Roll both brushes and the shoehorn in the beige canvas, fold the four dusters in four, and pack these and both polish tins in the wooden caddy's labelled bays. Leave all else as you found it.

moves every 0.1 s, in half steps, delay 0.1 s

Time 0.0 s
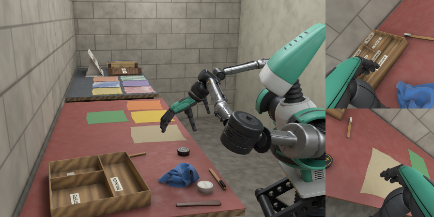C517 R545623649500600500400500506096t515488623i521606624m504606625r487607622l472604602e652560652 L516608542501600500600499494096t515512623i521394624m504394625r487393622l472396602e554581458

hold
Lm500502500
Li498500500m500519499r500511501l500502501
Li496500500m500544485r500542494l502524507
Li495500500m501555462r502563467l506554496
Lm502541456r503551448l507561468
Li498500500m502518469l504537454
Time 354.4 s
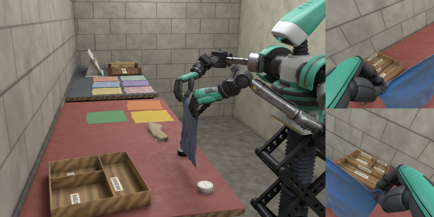C517 R522592590489592462410474464000t516546622i522557625m504554624r488551621l472552609e578562698 L531590536478590539597525495000t512456624i521452625m503450626r487453622l473451609e636594490

hold
hold
hold
hold
hold
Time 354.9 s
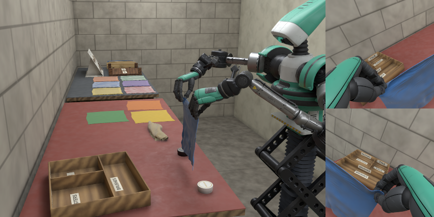C517 R522592590489592462410474464000t516546622i522557625m504554624r488551621l472552609e578562698 L531590536478590539597525495000t512456624i521452625m503450626r487453622l473451609e636594490

hold
hold
hold
hold
hold
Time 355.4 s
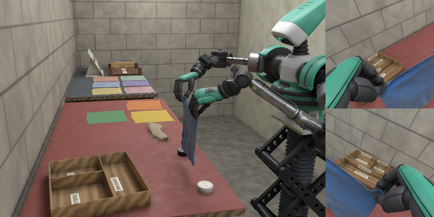C517 R522592590489592462410474464000t516546622i522557625m504554624r488551621l472552609e578562698 L531590536478590539597525495000t512456624i521452625m503450626r487453622l473451609e636594490

hold
hold
hold
hold
hold
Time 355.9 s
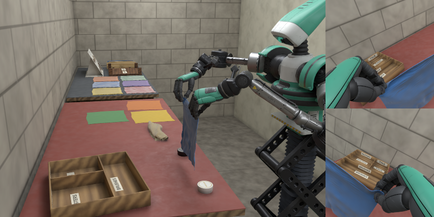C517 R522592590489592462410474464000t516546622i522557625m504554624r488551621l472552609e578562698 L531590536478590539597525495000t512456624i521452625m503450626r487453622l473451609e636594490

hold
R500504502 L500502498
R498508502 L498508500
R494514501 L494516499
R492522500 L490524498
R490528500e498504498 L488530498
R488530500 L488534500
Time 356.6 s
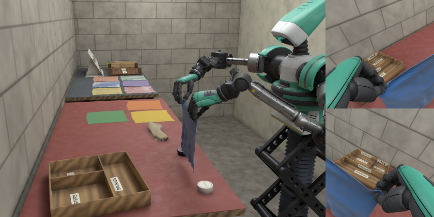C517 R521596590489592462410474464000t516546622i522557625m504554624r488551621l472552609e578563698 L530595536479590539597525495000t512456624i521452625m503450626r487453622l473451609e636596491

R486532499 L486536499
R484534499 L484538499
R484534497 L484536501
R482532498 L484534501
R482532498500502502500 L482532500497498504500
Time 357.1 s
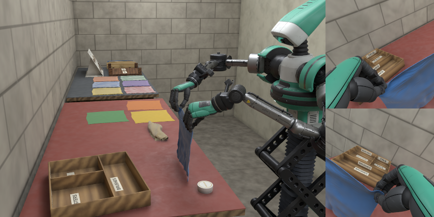C517 R517605590489592462410474464000t516546622i522557625m504554624r488551621l472552609e577567696 L526605536479590539597525495000t512456624i521452625m503450626r487453622l473451609e635599493

R480530498499502504500 L480532498497498505500
R476530495499500506500 L476532497497498505500
R472532496m500495498 L472532496495498505500
R468534496501502504500 L469532494495498505500
R466534495501502506500e492512480 L467532491497498505500
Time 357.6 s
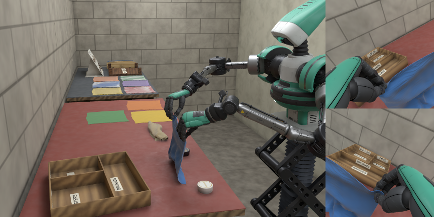C517 R510614589486592462411471465000t516546622i522557625m504554624r488551621l472552609e575572692 L519614535474590535596529496000t512456624i521452625m503450626r487453622l473451609e633603497

R467532493499502506500i498485495r500499500 L467532493497498505500
R466530495499502506500m501495498 L465530491497498505500
R466530495499502506500t502518491 L465528491497498505500
R466528495t503519491i499485494m501494498 L467528493497498505500
R464526495500500502500l500499500 L467528493
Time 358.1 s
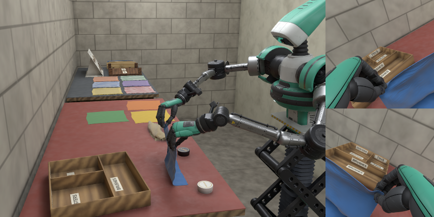C517 R501623587480591462412467466000t515545622i521557626m504554624r488550621l472552609e574576686 L509622533470589533594533496000t512456624i521452625m503450626r487453622l473451609e627606502

R462524496 L465526493
R462526496t502520491r500499500 L463524492
R460526496 L461524492
R460524496 L461524490
R460522494m500494497e492500462 L463524490
